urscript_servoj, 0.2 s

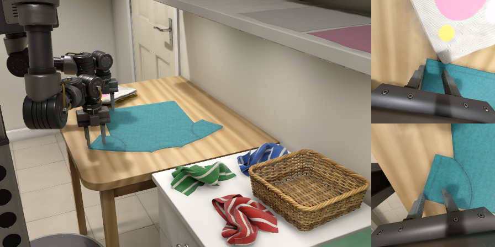R joints -10 15 -55 108 32 -90 127, 222 -108 22, 0 0 -100, 98 -21 0, 42. L joints -2 2 -26 95 36 -92 68, 371 174 23, 0 0 -100, 98 -22 0, 45. Torso joints 945. Camera -199 -1454 691, 46 79 -40, 86 -52 -2
servoj([-0.1742, 0.2627, -0.9636, 1.8876, 0.5575, -1.5728, 2.2138]) # right
rq_move(158) # right
servoj([-0.0346, 0.0431, -0.4548, 1.6558, 0.6282, -1.6128, 1.1809]) # left
rq_move(151) # left
set_torso([0.945])

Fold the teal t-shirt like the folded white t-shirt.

servoj([-0.1753, 0.2613, -0.9604, 1.8842, 0.5569, -1.5682, 2.2111]) # right
servoj([-0.0343, 0.0393, -0.4495, 1.6489, 0.6265, -1.6066, 1.1775]) # left
